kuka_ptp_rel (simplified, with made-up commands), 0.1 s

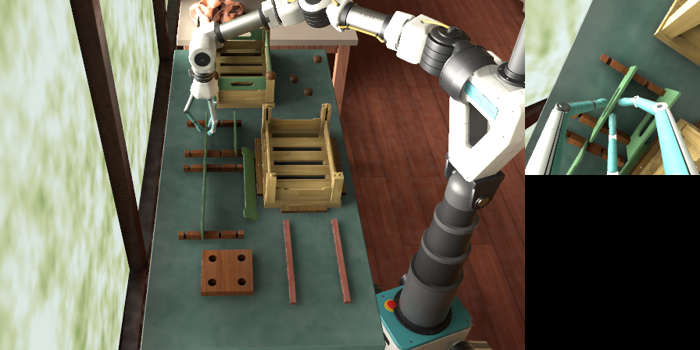R joints 93 63 -124 50 -68 67 1, 550 -614 52, 0 -1 -100, -94 33 0, 24, tips 0 -17 200, 17 10 200, -16 10 199. Torso joints 416. Base. Camera 949 829 1328, -27 -65 -71, -93 36 2

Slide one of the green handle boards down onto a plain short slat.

GRIP(20.1)
SET_thumb({thumb_x 0.0, thumb_y 3.6, thumb_z 0.2})
